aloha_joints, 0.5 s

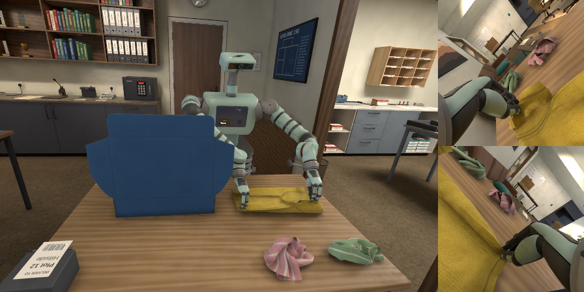R joints 102 26 -115 82 -153 60 -85, 612 -24 39, 17 0 -99, 99 -1 17, 0, tips 14 31 105, 18 42 105, 4 41 105. L joints 50 47 -33 89 52 -75 63, 647 251 89, 18 0 -98, -98 -1 -18, 0, tips 12 -31 105, 18 -43 106, 5 -42 106. Torso joints 227. Base. Camera 1315 -241 566, -93 14 -35, 13 99 5
[0.875, 0.816, -0.582, 1.562, 0.900, -1.303, 1.094, 0.00, 0.012, -0.031, 0.105, 0.018, -0.043, 0.106, 0.005, -0.042, 0.106, 1.787, 0.458, -2.005, 1.434, -2.670, 1.045, -1.477, 0.00, 0.014, 0.031, 0.105, 0.018, 0.042, 0.105, 0.004, 0.041, 0.105, 0.227, 0.000, 0.000, 0.000]

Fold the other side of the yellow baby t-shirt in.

[0.766, 0.887, -0.536, 1.792, 0.841, -1.348, 1.200, 0.00, 0.016, -0.061, 0.091, 0.016, -0.024, 0.096, 0.004, -0.033, 0.100, 1.804, 0.466, -2.036, 1.532, -2.843, 1.135, -1.359, 0.00, 0.016, 0.059, 0.091, 0.015, 0.023, 0.095, 0.004, 0.033, 0.100, 0.227, 0.000, 0.000, 0.000]
